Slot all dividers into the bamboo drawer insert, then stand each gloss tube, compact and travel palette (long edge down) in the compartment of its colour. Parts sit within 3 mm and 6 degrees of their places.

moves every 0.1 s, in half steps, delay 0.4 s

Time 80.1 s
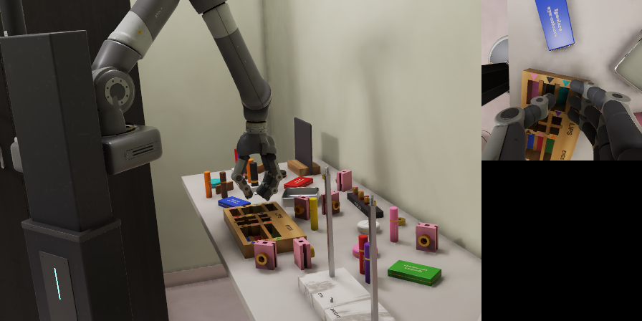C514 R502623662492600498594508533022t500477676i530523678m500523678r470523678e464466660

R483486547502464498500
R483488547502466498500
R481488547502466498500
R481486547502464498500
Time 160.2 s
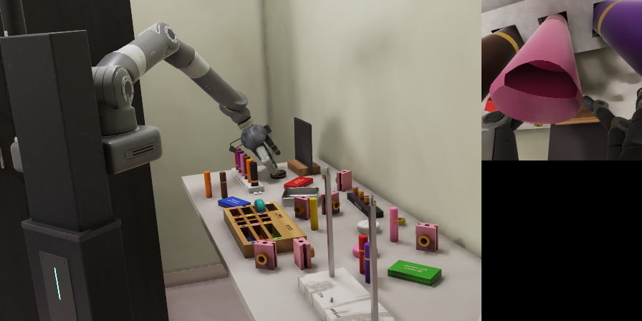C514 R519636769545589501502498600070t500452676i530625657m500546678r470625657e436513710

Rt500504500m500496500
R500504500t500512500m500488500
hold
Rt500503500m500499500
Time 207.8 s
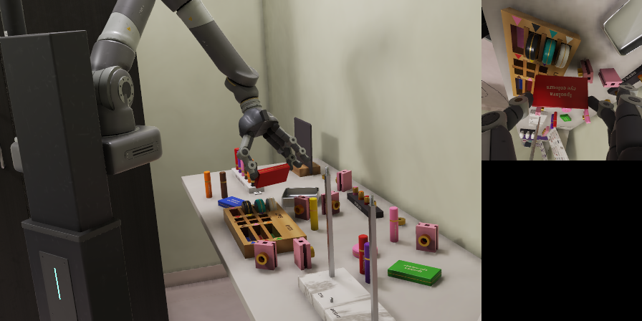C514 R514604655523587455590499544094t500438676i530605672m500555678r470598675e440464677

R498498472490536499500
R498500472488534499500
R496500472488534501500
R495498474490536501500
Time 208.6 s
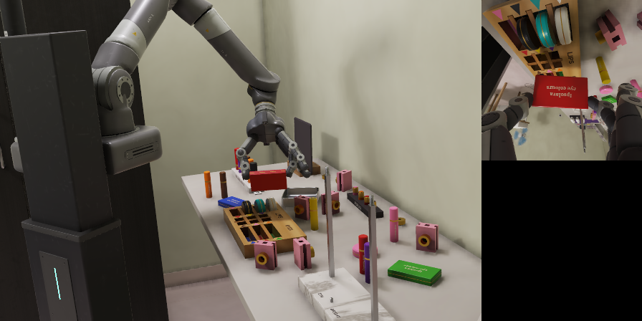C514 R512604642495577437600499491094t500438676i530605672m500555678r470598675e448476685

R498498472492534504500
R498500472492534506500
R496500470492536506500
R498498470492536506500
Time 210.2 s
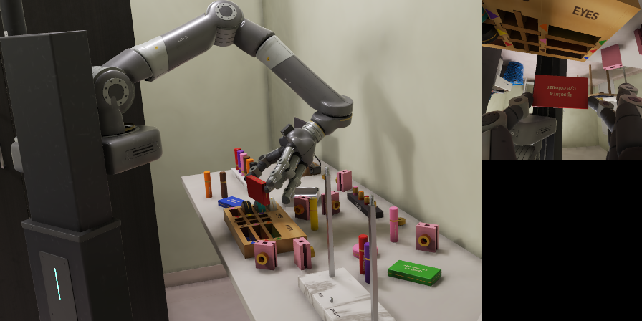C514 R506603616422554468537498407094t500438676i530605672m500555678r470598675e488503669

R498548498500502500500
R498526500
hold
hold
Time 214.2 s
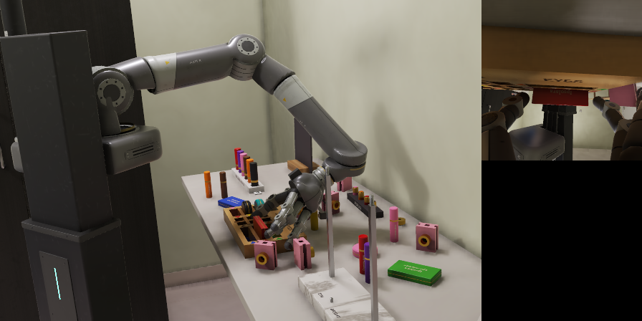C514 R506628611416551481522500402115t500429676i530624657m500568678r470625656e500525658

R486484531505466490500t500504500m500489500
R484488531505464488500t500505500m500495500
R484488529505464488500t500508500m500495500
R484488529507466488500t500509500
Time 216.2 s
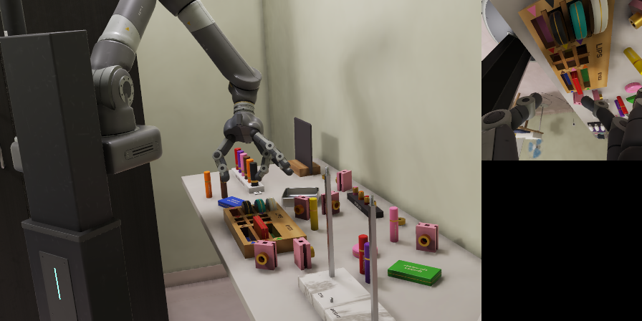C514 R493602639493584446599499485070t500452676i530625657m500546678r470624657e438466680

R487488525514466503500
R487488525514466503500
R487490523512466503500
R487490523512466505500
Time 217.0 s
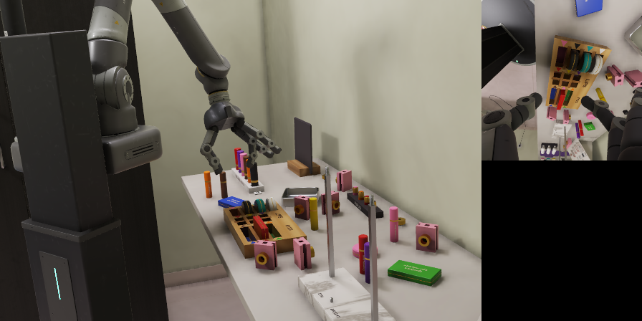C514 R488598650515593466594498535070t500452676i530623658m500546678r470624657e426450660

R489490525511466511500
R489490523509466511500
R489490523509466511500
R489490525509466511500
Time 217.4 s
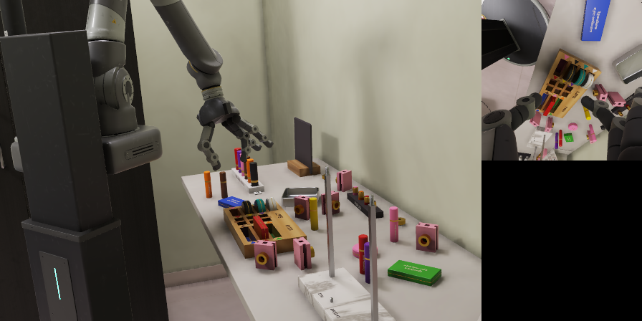C514 R485596657518596480580498561070t500452676i530623658m500546678r470624657e425445648

R489490525507468510500
R489490525507466512500
R490490527507466512500
R490490527505466512500
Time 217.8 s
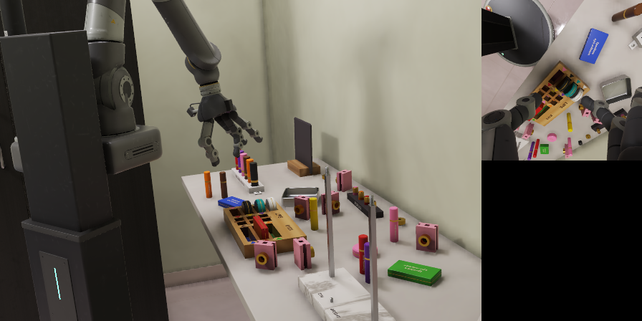C514 R482593663514599492560498580070t500452676i530623658m500546678r470624657e426443640

R491490526503466514500
R491496524503468512500
R493514518504478508500
R497528510502488506500
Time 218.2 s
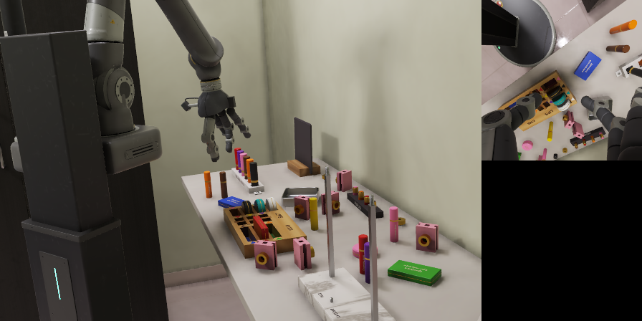C514 R479591669506600500538497593070t500452676i530623658m500546678r470624657e426442636

R500522504
hold
hold
hold
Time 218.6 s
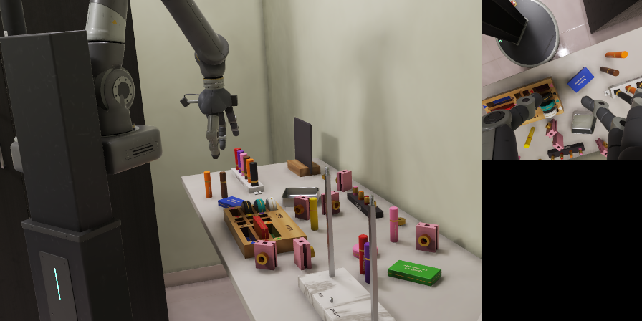C514 R477591674498600503516497599070t500452676i530623658m500546678r470624657e429443639

R500500500
B500500505
B500500514
B500500525
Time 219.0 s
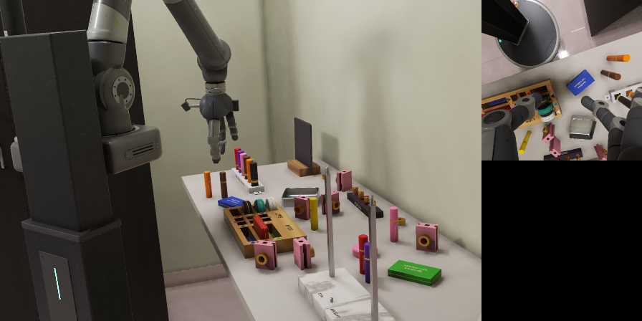C514 R477594674496600503514497599070t500452676i530623658m500546678r470624657e432444642

B500500535
R498500500 B500500544
B500500552
R498500502 B500500559
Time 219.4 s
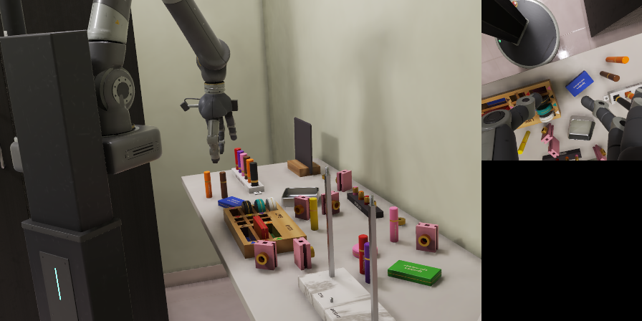C514 R476594676496600503512497599070t500452676i530623658m500546678r470624657e431444642

R500500502500498500500 B500500566
B500500570
B500500574
B500500576
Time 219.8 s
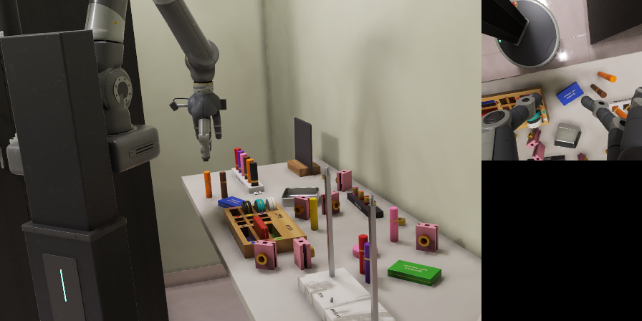C514 R466594685496600503499497600070t500452676i530623658m500546678r470624657e426444645

B500500577
B500500577
B500500576
B500500573
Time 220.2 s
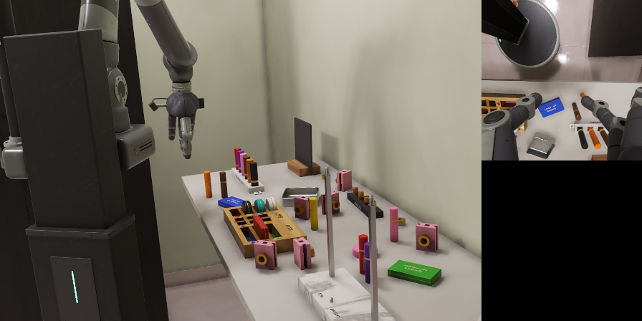C514 R447594696495600501477497597070t500452676i530623658m500546678r470624657e417444649

B500500568
B500500563
B500500556
B500500548
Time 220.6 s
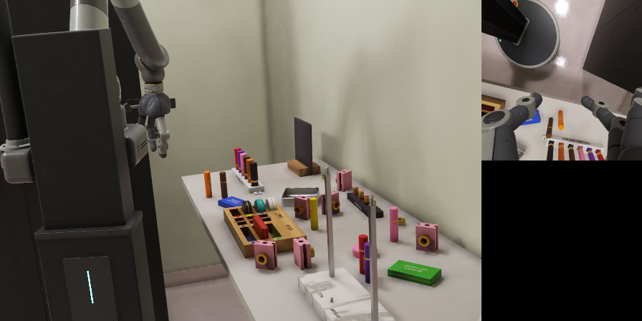C514 R424594704495600500454497589070t500452676i530623658m500546678r470624657e406444651

B500500540
B500500531
B500500521
R502500500 B500500511
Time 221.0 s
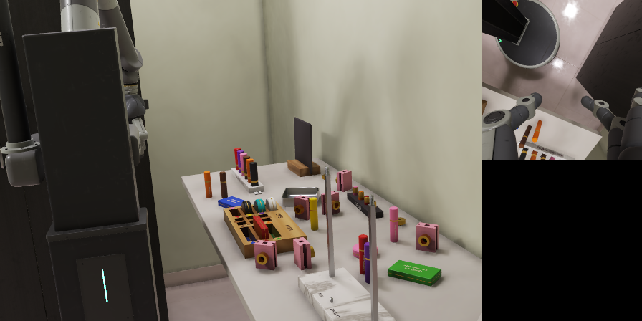C514 R407594706495600499439498579070t500452676i530623658m500546678r470624657e397444651

R502500500500502500500 B498500503
R502500500 B491500500
B482500499
B472500499
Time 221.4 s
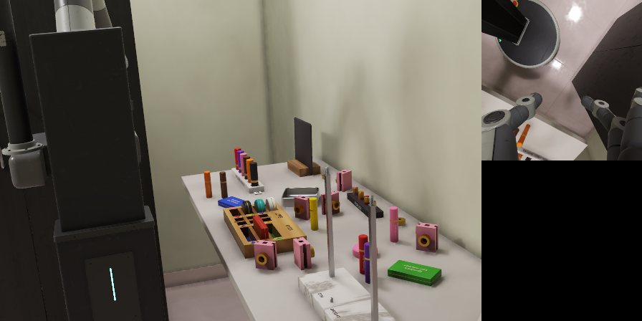C514 R395594706495600499430498571070t500452676i530623658m500546678r470624657e393444650

B464500499
B456500499
B450500500
B444500500
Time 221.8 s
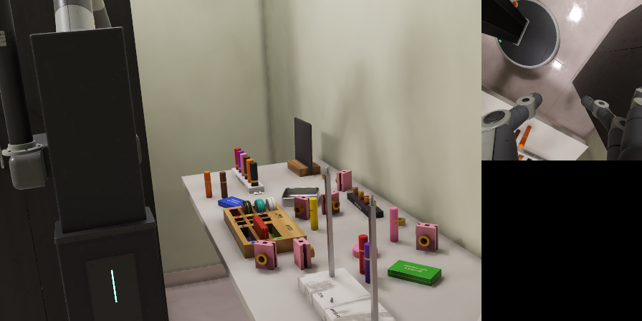C514 R395594702495600498430498572070t500452676i530623658m500546678r470624657e394444646

B439500500
B435500499
B433500499
B433500499
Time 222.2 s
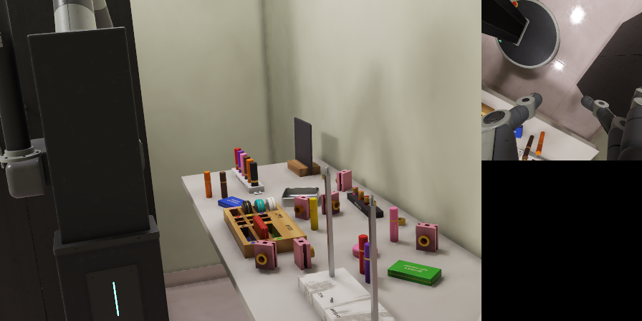C514 R401594684495600499430498572070t500452676i530623658m500546678r470624657e399444628

B434500500
B436500500
B440500500
B445500499
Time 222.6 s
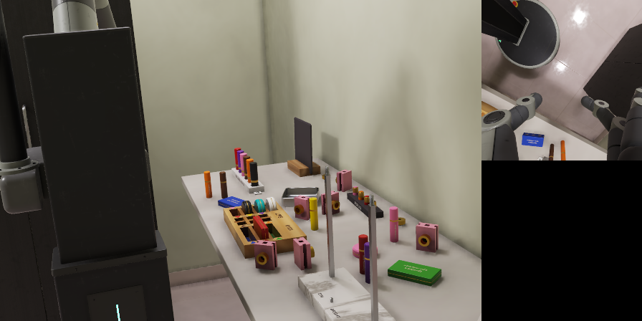C514 R408594660495600499430498572070t500452676i530623658m500546678r470624657e407444600

B451500499
B457500500
B465500500
B474500500
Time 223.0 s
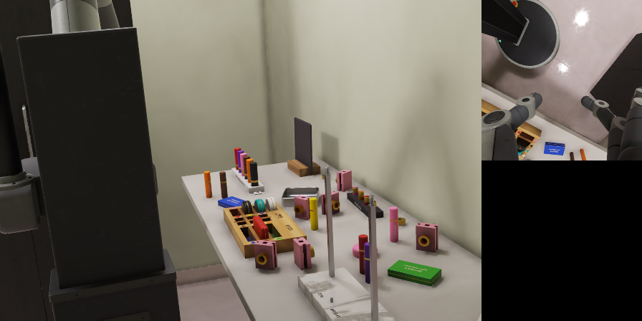C514 R416594632495600499430497572070t500452676i530623658m500546678r470624657e415444573

B484500500
B493500500
B498500497
B500500489
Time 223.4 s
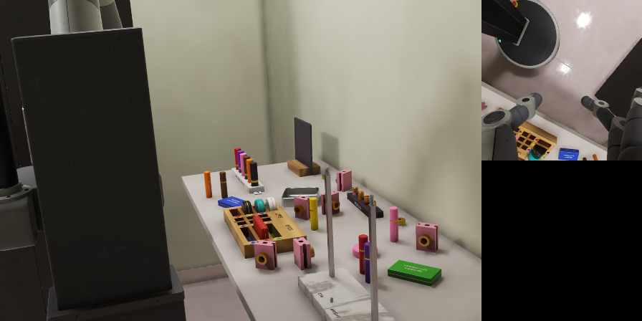C514 R422594610495600499431497572070t500452676i530623658m500546678r470624657e420444554

B501500480
B500500471
R502500500 B500500463
B500500455
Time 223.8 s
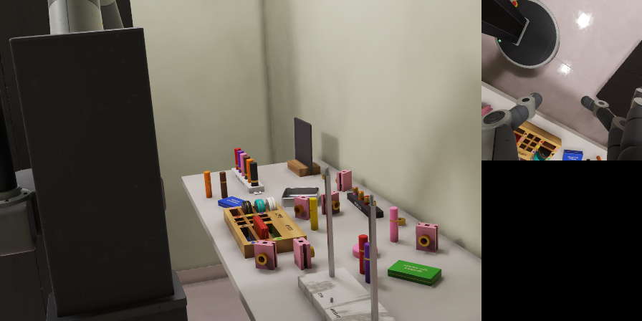C514 R424594606495600499431497572070t500452676i530623658m500546678r470624657e422444550

B500500448
B500500441
B500500436
B500500431
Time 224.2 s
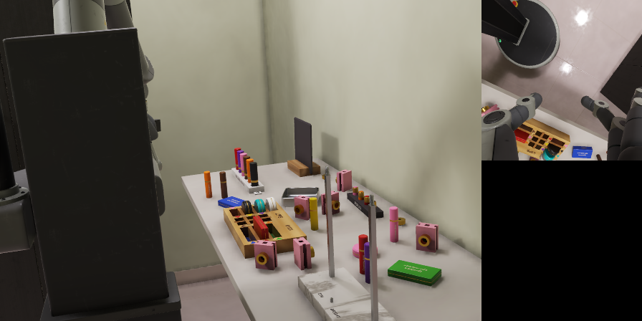C514 R432594606495600499437498578070t500452676i530623658m500546678r470624657e425444551

B500500427
R502500500 B500500425
B500500422
B500500421
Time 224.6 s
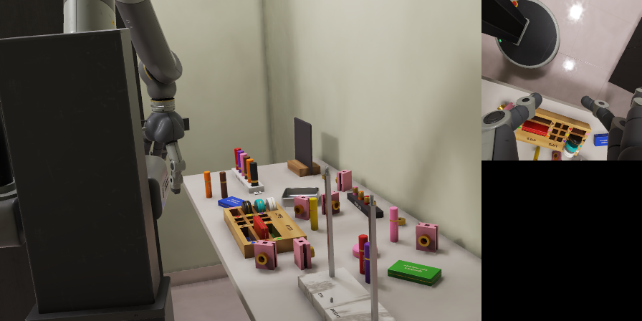C514 R450594604495600500452498588070t500452676i530623658m500546678r470624657e433444551

B500500421
B500500422
B500500423
B500500426
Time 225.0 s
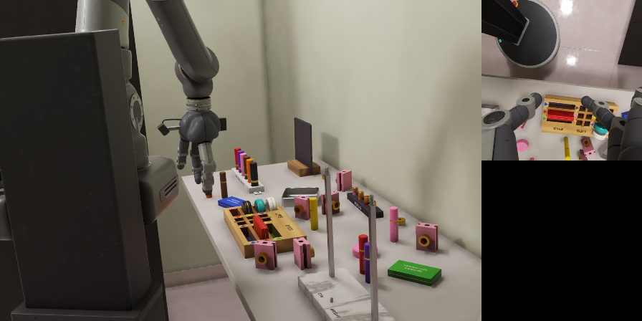C514 R470594599495600501471498596070t500452676i530623658m500546678r470624657e444444550

B500500430
B500500436
B500500441
B500500448
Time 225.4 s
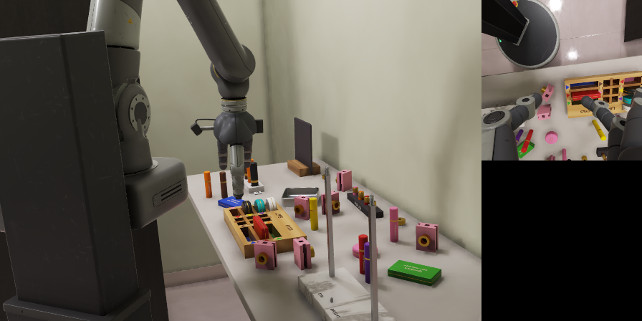C514 R494594585496600502498498600070t500452676i530623658m500546678r470624657e454444545

B500500455
R498500500 B500500462
B500500470
R500500502 B500500479
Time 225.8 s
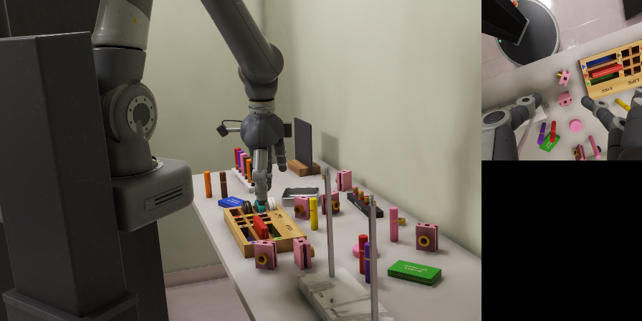C514 R509594571496600503518497598070t500452676i530623658m500546678r470624657e462444540

R500500502 B500500488
hold
hold
R511510515500494502500 B500500500
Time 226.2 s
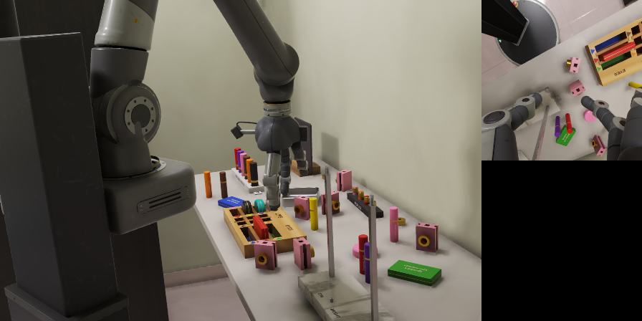C514 R516594561497600504530497595070t500452676i530623658m500546678r470624657e466444536

R526524534502488504500
R543540551502480508500
R557550561503472510500
R567556562503470512500
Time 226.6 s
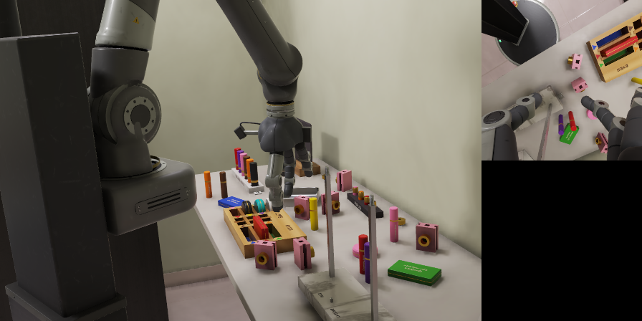C514 R517594559497600504532497595070t500452676i530623658m500546678r470624657e466444536

R571558558501470512500
R577558550501470510500
R582558543503468510500
R584558531501468510500
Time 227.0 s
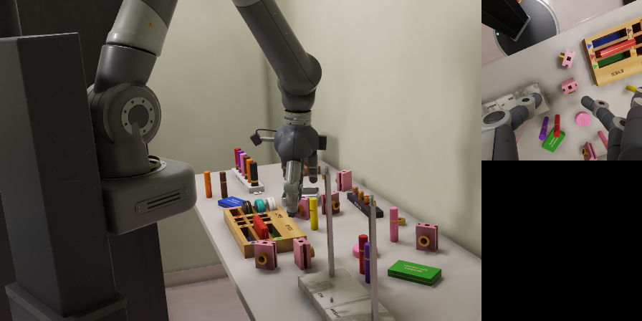C514 R526602570490599504518498598070t500452676i530623658m500546678r470624657e480452546

R589558523499470510500
R589556517499472510500
R588552509499472510500
R572540502500478506500
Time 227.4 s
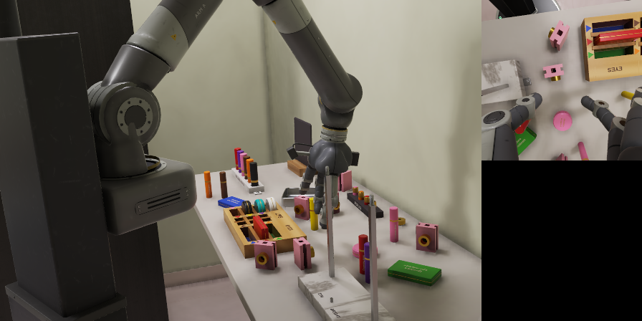C514 R542615581480598501493498600070t500452676i530623658m500546678r470624657e501469556

R548528503500486502500
R522512501500494500500
R506502500
hold
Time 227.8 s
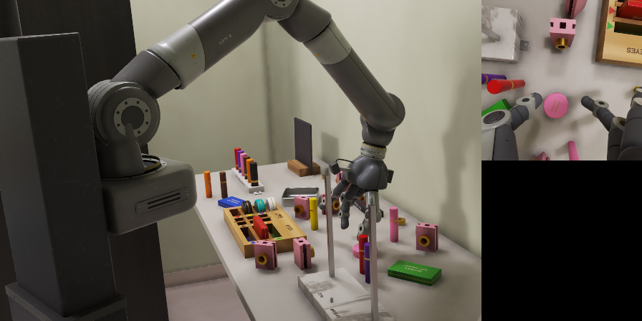C514 R562628585471596494471498596070t500452676i530623658m500546678r470624657e518492560

hold
R500514502500498500500e500510508
R500528502e501520512
R500534500
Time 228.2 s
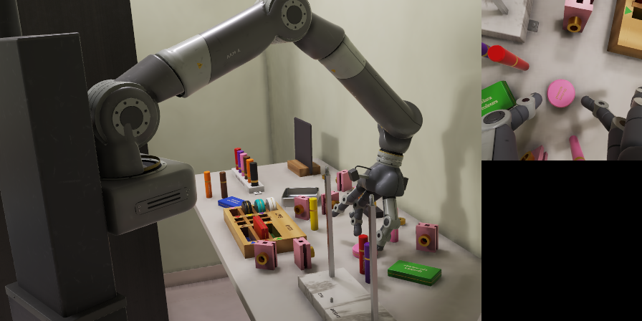C514 R568632585470595491465497593070t500452676i530623658m500546678r470624657e522500561

R502528498500500498500
R500516498
hold
Rt500508500m500492500
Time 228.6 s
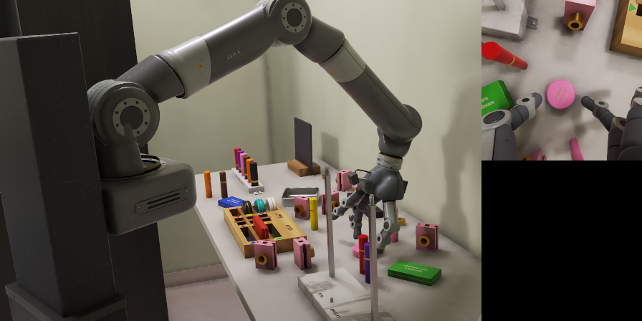C514 R568635585470595491464497593070t500452676i530623658m500546678r470624657e522503562

R500502500500500500500t500512500m500488500
Rm500488500
Rt500502500i500501499m500497500r500500501
Rt500506499i500499501m500492499r500498502
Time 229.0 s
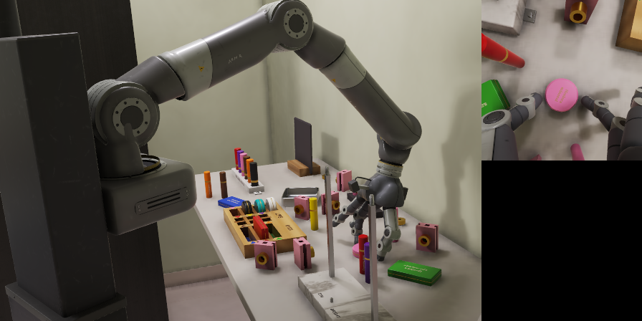C514 R568638585471595491464498593070t500452676i530623658m500546678r470624657e523505563

Rt500510498i500495504m500486497r500494505
Rt500513498i500492507m500483496r500493506
Rt500514498i500491507m500483496r500492506
Ri500492506r500492506
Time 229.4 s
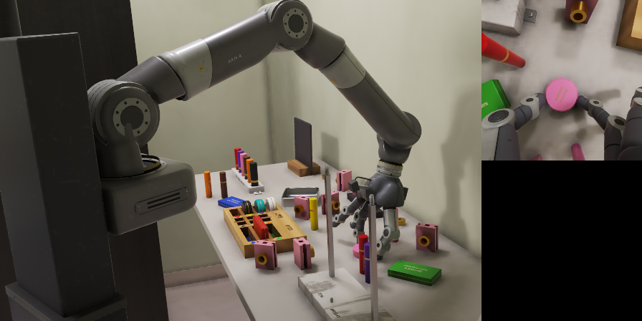C514 R569638585471595490464498593053t500460676i530623658m500536678r470625656e522505563

Ri500492506r500492506
Rt500513497i500492505r500492505
Rr500492505
Ri500498501r500492505
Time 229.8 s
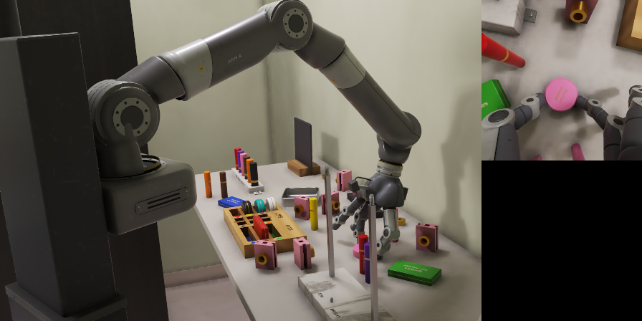C514 R569638585471595490464498593050t500460676i530616664m500534678r470618662e522505563

Ri500496502m500482495r500492505e507500488
Ri500495503r500492505e516500473
Rr500492504e520500463
Ri500496502e522502459
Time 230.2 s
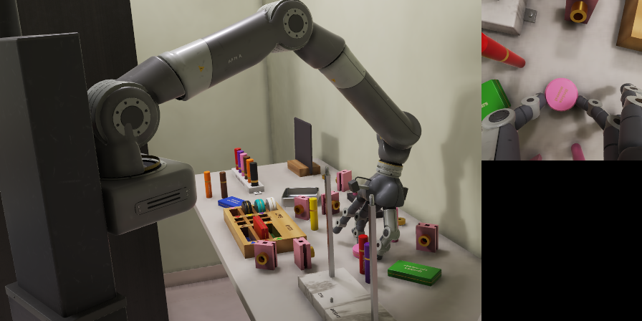C514 R569638585471595490464498593050t500461676i530606671m500535678r470608669e522505563

Re522504457
Rr500497501e520506459
Ri500498501e520510461
Re520512459
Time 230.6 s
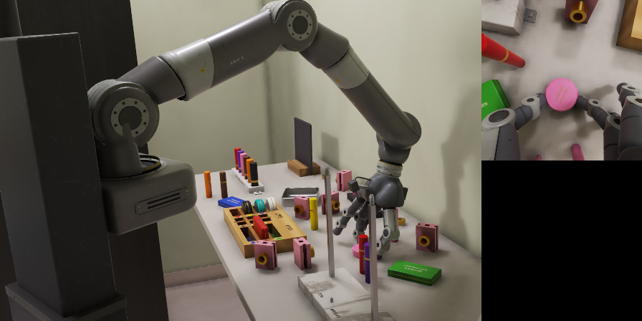C514 R569638585471595490464498593050t500461676i530602673m500535678r470599674e525505558

Re518512459
Re518514459
R500496500e514510463
R500476500e503490476
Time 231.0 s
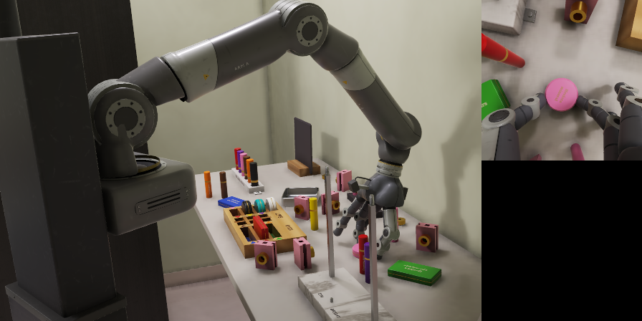C514 R569638585471595491464498593050t500461676i530600674m500535678r470596675e529506550

R496448502e491464485
R490418505502500496500
R479404515505500490500
R462406528505502482500
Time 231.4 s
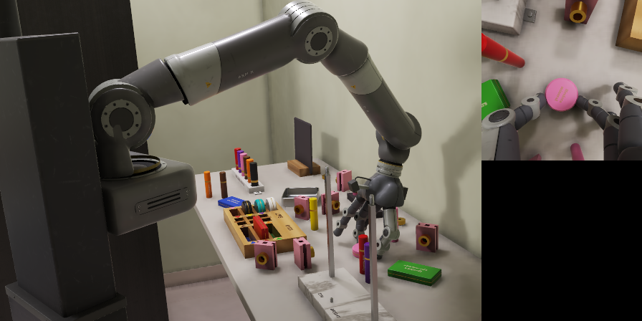C514 R569638585471595491464498593050t500461675i530598675m500535678r470596676e533508542

R446422541507502474500
R433446548510502471500
R427470552510502469500
R427488554510502467500
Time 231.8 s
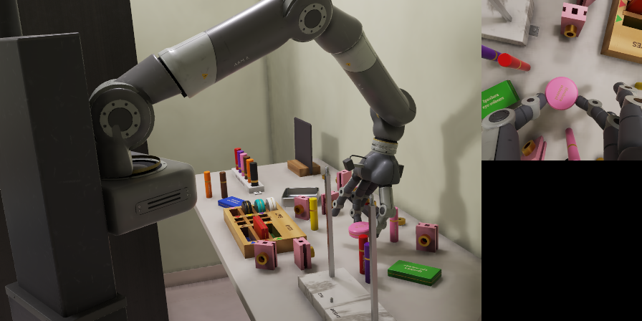C514 R566622587475596493464497593049t500461675i530598675m500534678r470595676e528494538

R429496552510502467500
R437498546510502471500e427458552
R448500539509502474500e437472546
R452502535507502476500e439480549
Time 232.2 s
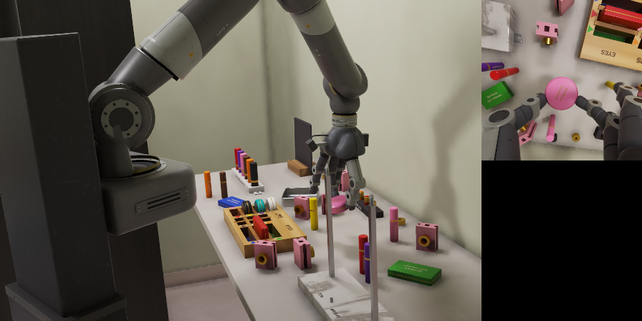C514 R555610595494600499465499594049t500462675i530598675m500534678r470595676e512473540

R454500533507502478500e437484550
R456498532507502480500e437488548
R458500530505502480500e439494549
R460502530505502480500e439500549
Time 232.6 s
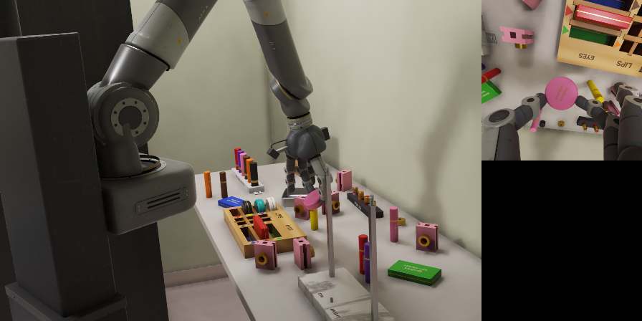C514 R541609607518598506466500594049t500462675i530598675m500534678r470595676e496463551

R458500534507502480500e437502548
R456500536507502478500e441506547
R452502535507504476500e447514545
R441502545508504470500e445522553
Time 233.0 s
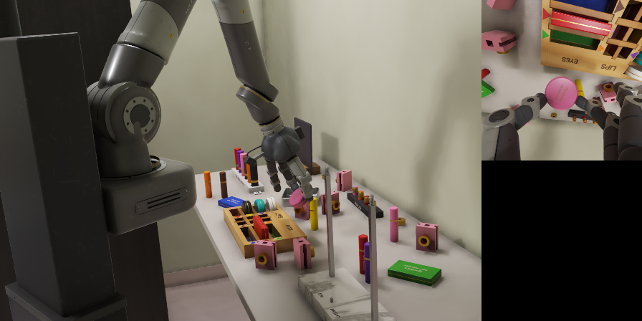C514 R530609615535593511467501595049t500462675i530598675m500534678r470595676e482460562

R429502554510504465500
R423502558512504463500
R425504556510504463500
R427504556510504463500
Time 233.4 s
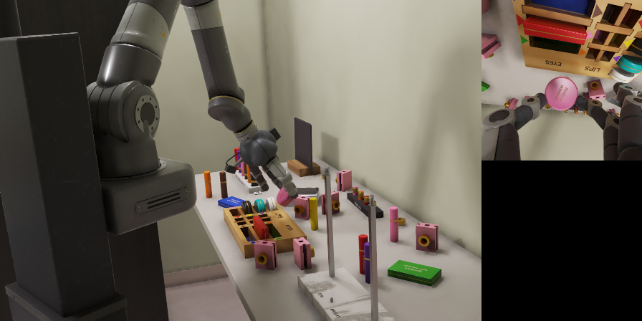C514 R520610623550585515469501595049t500462675i530598675m500534678r470595676e470462572

R427504556510504463500
R427506556510504463500
R429512554510502465500
R437532546508502468500
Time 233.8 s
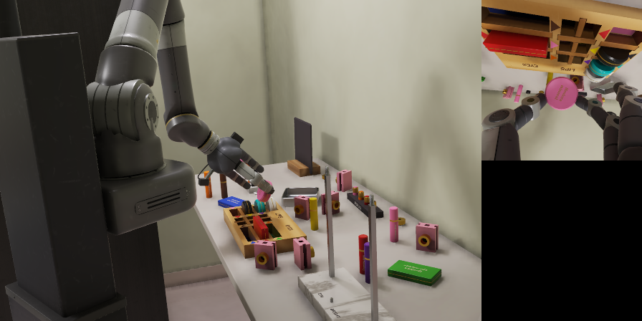C514 R505610635571567519473502596049t500462675i530598675m500534678r470595676e454471587

R450552535505502474500
R473556520505502486500
R492546508502500494500
R500524500
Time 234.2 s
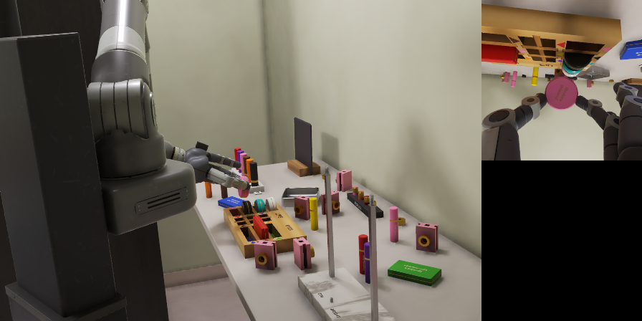C514 R491610646586546521475501597049t500462675i530598675m500534678r470595676e433488600

R500508498
hold
hold
hold
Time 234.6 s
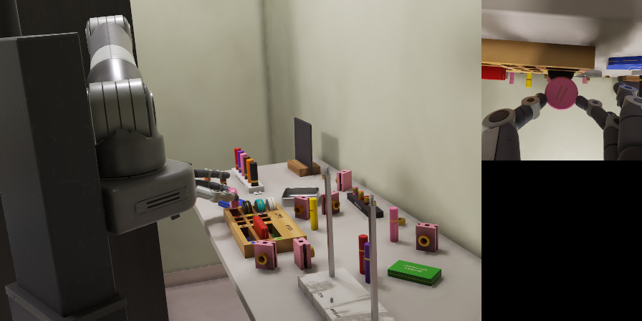C514 R482620653593532521478501598049t500462675i530598675m500534678r470595676e422506606

hold
R502502500500502502500
R504506502500502504500
R504514502500502504500
